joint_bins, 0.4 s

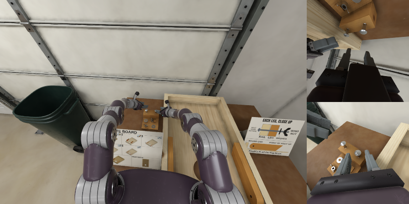R joints -9 67 40 34 110 31 45, 672 15 144, 59 58 -56, 71 -71 0, 43. L joints 8 56 52 24 -106 -38 -105, 680 147 186, 55 -52 -65, 65 76 -5, 43. Torso joints 817. Base. Camera 25 9 933, 68 6 -73, 9 -100 0

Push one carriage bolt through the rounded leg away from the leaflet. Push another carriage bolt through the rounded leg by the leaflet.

128 126 129 129 128 128 128 116 141 167 115 112 155 107 80 116 127 128 128 128
